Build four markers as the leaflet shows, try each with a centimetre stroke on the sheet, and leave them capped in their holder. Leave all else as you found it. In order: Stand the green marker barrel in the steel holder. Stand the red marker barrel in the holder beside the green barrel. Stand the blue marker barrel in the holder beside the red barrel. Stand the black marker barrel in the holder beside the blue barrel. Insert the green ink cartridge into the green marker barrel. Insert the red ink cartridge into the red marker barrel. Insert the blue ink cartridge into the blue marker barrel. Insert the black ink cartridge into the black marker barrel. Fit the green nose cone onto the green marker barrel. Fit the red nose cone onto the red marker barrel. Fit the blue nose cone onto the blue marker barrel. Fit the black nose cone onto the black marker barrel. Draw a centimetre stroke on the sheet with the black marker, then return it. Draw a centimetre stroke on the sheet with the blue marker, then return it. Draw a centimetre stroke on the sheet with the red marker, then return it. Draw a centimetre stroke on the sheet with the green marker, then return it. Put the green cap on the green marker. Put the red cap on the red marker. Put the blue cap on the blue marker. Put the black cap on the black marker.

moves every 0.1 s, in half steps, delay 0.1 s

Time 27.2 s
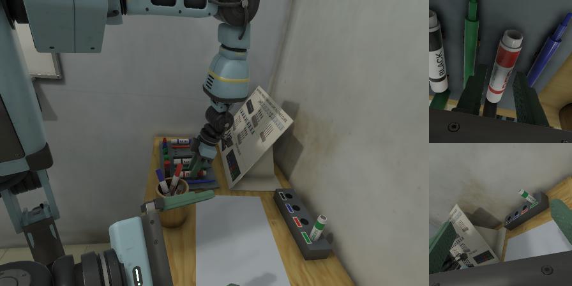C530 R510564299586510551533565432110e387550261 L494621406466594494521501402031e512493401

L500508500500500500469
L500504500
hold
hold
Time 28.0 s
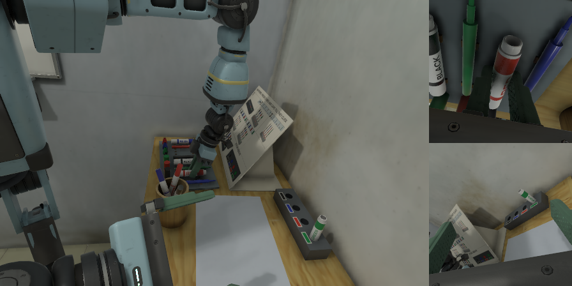C530 R510564299586510551533565432110e387550261 L494620406466594494521501402019e512492400

L524422489499504487500
L550440480499506471500
L575462472499510456500
L583478469498512449500
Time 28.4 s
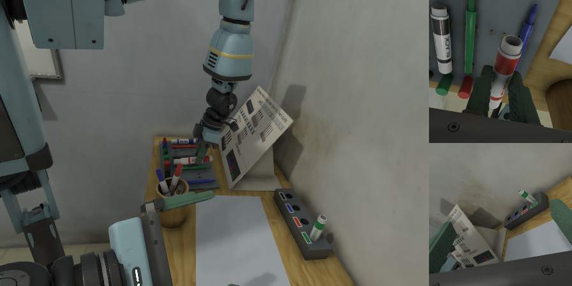C530 R510564299586510551533565432110e387550261 L502604403481598495517498402019e508472399

L586482467499512447500
L587486466499512447500
L595484461498514440500
L606480452498516434500e478534551
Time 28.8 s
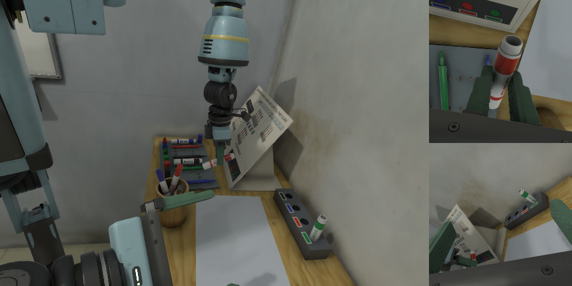C530 R510564299586510551533565432110e387550261 L521600396520598494505493400019e500471412

L612478442497516431500
L616478435497516431500
L618480425497516431500
L616482417497516436500
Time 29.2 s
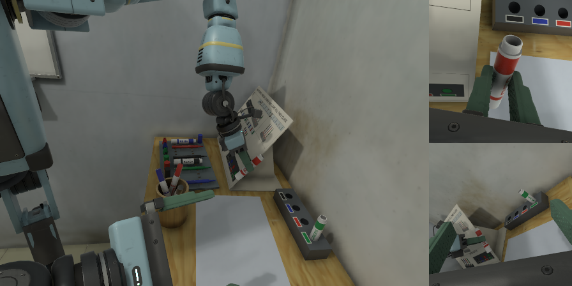C530 R510564299586510551533565432110e387550261 L542596385558580488491492401019e500480416

L611490409499514443500
L600498404499512452500
L585506410500510461500
L569514425498506469500
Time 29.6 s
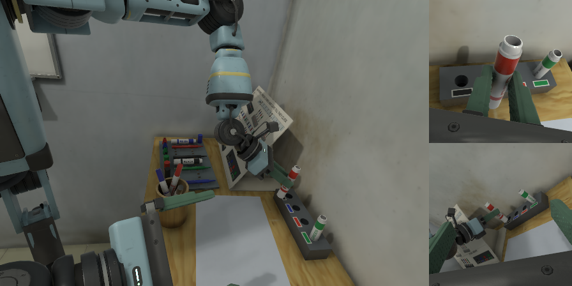C530 R510564299586510551533565432110e387550261 L566594366584550480478498402019e506499412

L541530455500504480500
L518540479500502491500
L504528495
L501512498
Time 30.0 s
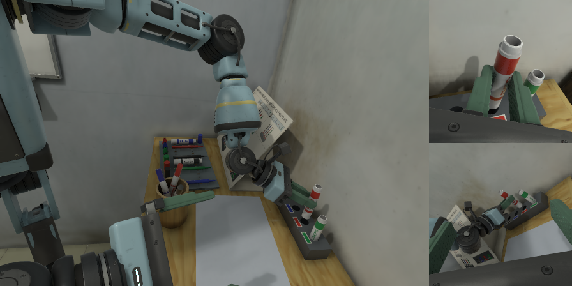C530 R510564299586510551533565432110e387550261 L576600355591535476474501403019e507516405

hold
hold
L499508502
L499512502
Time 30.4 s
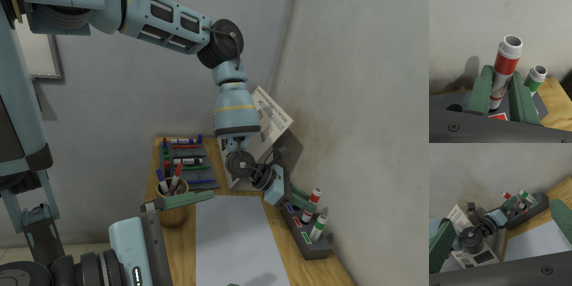C530 R510564299586510551533565432110e387550261 L576601355591535476474501403019e507517405

L500514500
L500512500
L500514500
L499518502
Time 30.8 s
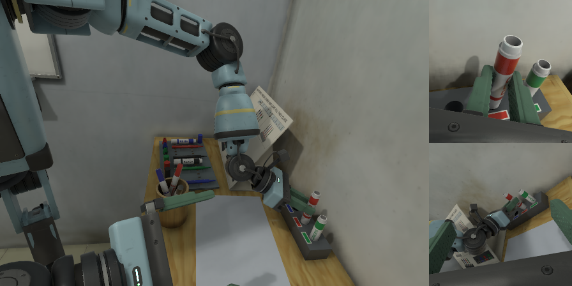C530 R510564299586510551533565432110e387550261 L576603355590535476474501403019e507519404

L499524502
L500530500
L500530500
L500524500
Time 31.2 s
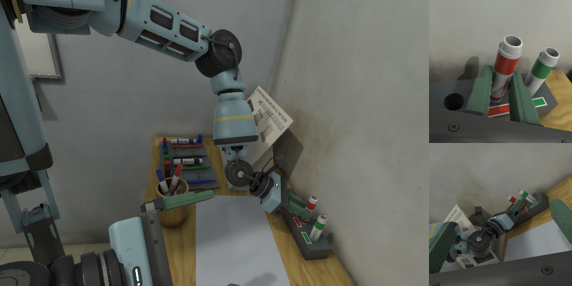C530 R510564299586510551533565432110e387550261 L576609355590535476474501403019e507524402

L500512500
L500504500
hold
hold
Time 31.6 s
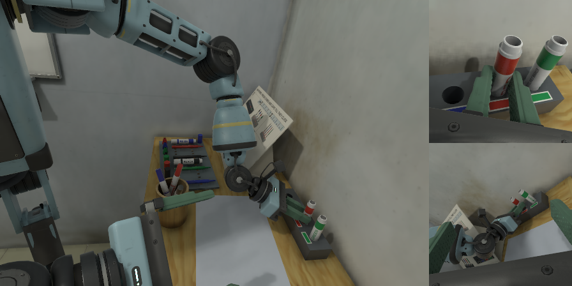C530 R510564299586510551533565432110e387550261 L576611355591535476474501403019e506525401

L500502500500502500512
hold
L500502500500500500500
hold
L490490502
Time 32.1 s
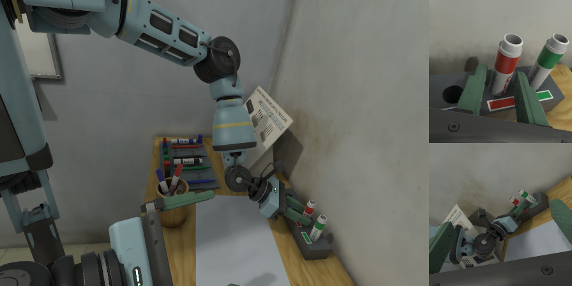C530 R510564299586510551533565432110e387550261 L576612355590535476474501404031e506526401

L471474507
L451464522499496506500
L436464542497488516500
L425468563496480529500
